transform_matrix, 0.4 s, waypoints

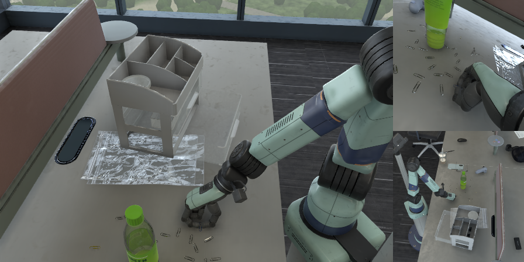R 114 378 -5, -25 16 -96, 47 88 3, 0, tips 18 35 105, 19 54 107, 6 44 70, -10 40 62, -21 39 56. Camera -328 595 776, 68 -32 -66, -43 -90 0
matrix: -0.848 0.470 -0.247 0.114 0.442 0.882 0.162 0.378 0.294 0.028 -0.955 -0.005; gripper: 0.000; thumb: 0.018 0.035 0.105; index: 0.019 0.054 0.107; middle: 0.006 0.044 0.070; ring: -0.010 0.040 0.062; little: -0.021 0.039 0.056

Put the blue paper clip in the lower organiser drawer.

matrix: -0.847 0.470 -0.247 0.123 0.442 0.882 0.162 0.370 0.294 0.028 -0.955 0.032; thumb: 0.018 0.037 0.105; index: 0.019 0.052 0.106; middle: 0.006 0.043 0.069; ring: -0.010 0.041 0.061; little: -0.021 0.040 0.056
